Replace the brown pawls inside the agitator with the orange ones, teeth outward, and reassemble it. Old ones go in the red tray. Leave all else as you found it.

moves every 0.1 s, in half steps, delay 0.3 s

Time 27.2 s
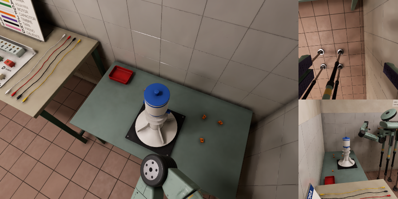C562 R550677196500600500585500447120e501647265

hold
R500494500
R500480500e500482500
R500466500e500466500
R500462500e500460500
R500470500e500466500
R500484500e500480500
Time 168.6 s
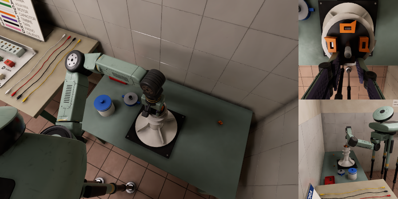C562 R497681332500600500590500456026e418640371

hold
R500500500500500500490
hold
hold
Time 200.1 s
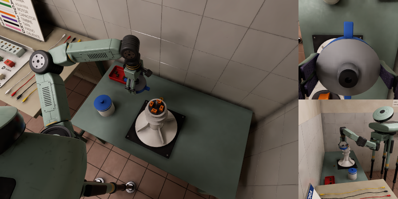C562 R478673367500600501543499590098e388632366

R569486424
R557502434e567494498
R544510448e562520509
R527520469e540528512
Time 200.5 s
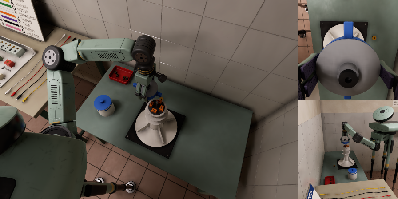C562 R492663351500600501543500590098e404626366

R514528485
R505534494
R501534497
R500520500
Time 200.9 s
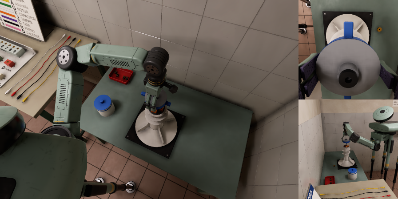C562 R500666341500600500543499590098e417628366

R500506500
hold
hold
R501510502
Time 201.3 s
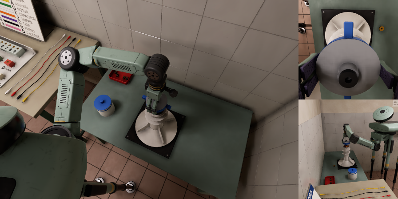C562 R501671340500600500543500590098e417630368

R501520502
R500524500
R500522500
R500522500
R500524500498500501500
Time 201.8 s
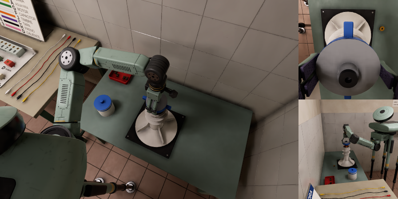C562 R501673340500600500543500590098e417631368

R500524500
R500522500
R500520500
R498518501
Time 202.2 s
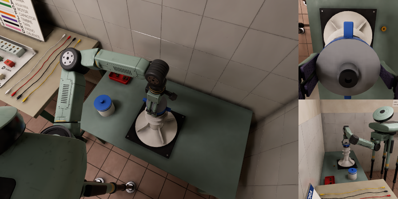C562 R501679340500600500543500590098e417634369

hold
R500502500
hold
hold
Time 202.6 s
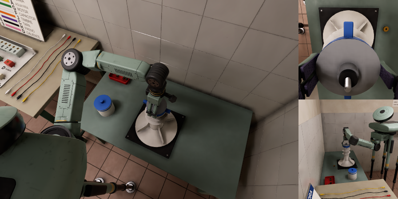C562 R501683340500600500543500590098e417636370

R500502500500500500514
hold
hold
hold
hold
